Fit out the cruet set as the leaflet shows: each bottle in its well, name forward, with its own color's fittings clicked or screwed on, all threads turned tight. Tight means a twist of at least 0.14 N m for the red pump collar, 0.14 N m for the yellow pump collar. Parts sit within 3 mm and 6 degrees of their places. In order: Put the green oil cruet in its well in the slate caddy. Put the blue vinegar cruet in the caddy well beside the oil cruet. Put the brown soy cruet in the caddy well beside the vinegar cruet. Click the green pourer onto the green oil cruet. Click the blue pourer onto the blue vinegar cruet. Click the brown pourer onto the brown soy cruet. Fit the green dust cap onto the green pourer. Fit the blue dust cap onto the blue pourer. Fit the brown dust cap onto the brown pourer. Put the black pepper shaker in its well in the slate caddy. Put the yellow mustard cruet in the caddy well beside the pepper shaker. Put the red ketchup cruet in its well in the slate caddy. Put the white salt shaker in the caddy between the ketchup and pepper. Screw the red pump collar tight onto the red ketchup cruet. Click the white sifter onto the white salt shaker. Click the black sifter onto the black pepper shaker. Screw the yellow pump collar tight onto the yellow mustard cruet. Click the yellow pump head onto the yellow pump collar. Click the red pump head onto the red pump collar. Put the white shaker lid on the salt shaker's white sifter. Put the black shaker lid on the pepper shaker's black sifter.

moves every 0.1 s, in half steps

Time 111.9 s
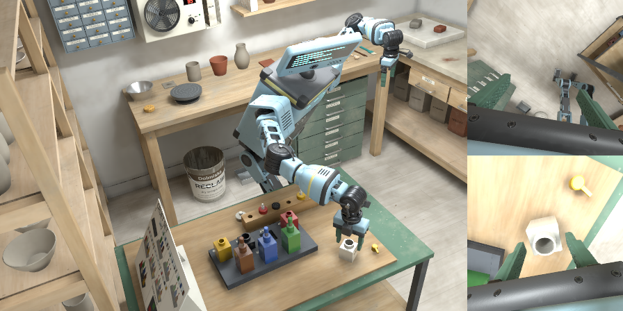C535 R573792508500600499583500444066e516728559 L662742721500600500441500420110e639694794

R500536500
R500532500500500500460
R500520500500500500460
R500506500500500500460
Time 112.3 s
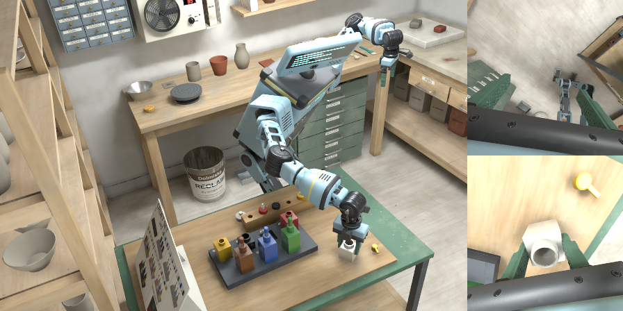C535 R573798508500600499583500444052e516730559 L662742722500600500441500420110e639694794

R500500500500500500490
R500496500500500500490
R500470500500500500490
R500440500501502498500
R491420504501516498500
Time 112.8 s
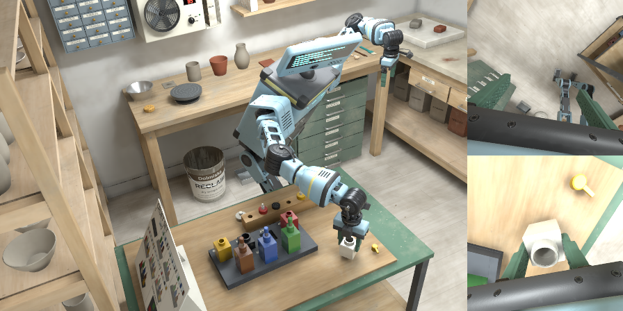C535 R573792508500600500583500444051e515728559 L662742721500600500441500420110e639694794

R479414509500534500500
R461420514500558500500
R447434518500578500500
R438442520500588500500
